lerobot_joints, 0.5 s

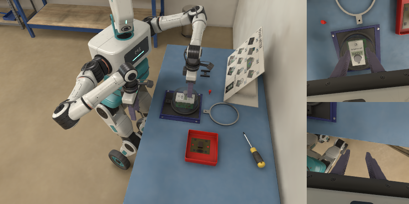R joints 104 66 -74 127 -67 109 -137, 320 -270 179, 0 0 -100, 39 -92 0, 50. L joints 113 16 -102 88 -67 86 -88, 454 35 134, 0 0 -100, 39 -92 0, 49. Torso joints 325. Base. Camera 830 -787 1057, -40 53 -75, 82 56 -5
{"right_j1.pos": 104.2, "right_j2.pos": 66.3, "right_j3.pos": -73.6, "right_j4.pos": 126.8, "right_j5.pos": -66.9, "right_j6.pos": 109.3, "right_j7.pos": -137.3, "right_grip.pos": 39, "left_j1.pos": 113.3, "left_j2.pos": 16.0, "left_j3.pos": -101.9, "left_j4.pos": 88.2, "left_j5.pos": -67.4, "left_j6.pos": 85.9, "left_j7.pos": -88.1, "left_grip.pos": 38, "t1.pos": 325.2, "forward.pos": 0.0, "left.pos": 0.0, "turn_left.pos": 0.0}

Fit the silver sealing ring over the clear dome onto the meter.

{"right_j1.pos": 104.2, "right_j2.pos": 66.3, "right_j3.pos": -73.6, "right_j4.pos": 126.8, "right_j5.pos": -66.8, "right_j6.pos": 109.3, "right_j7.pos": -137.3, "right_grip.pos": 39, "left_j1.pos": 104.5, "left_j2.pos": 11.7, "left_j3.pos": -104.7, "left_j4.pos": 69.9, "left_j5.pos": -72.6, "left_j6.pos": 84.2, "left_j7.pos": -101.7, "left_grip.pos": 38, "t1.pos": 325.2, "forward.pos": 0.0, "left.pos": 0.0, "turn_left.pos": 0.0}
